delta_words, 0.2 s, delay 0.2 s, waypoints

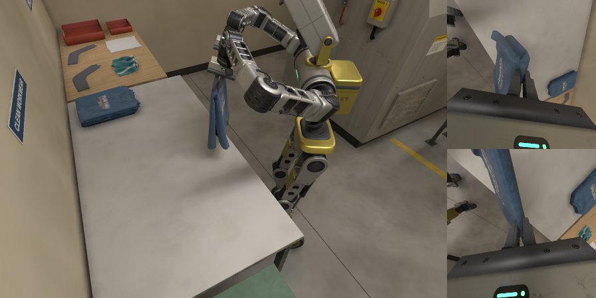R -19 566 1098, -31 95 3, -95 -31 9, 9. L -38 567 901, -31 95 3, -95 -32 8, 7. Base. Camera 973, -1 71 70, 100 1 0

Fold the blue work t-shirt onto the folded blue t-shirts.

R left 2 near 2 tipaway 0 close 1 L left 1 near 1 tipaway 0 close 2 B493500478
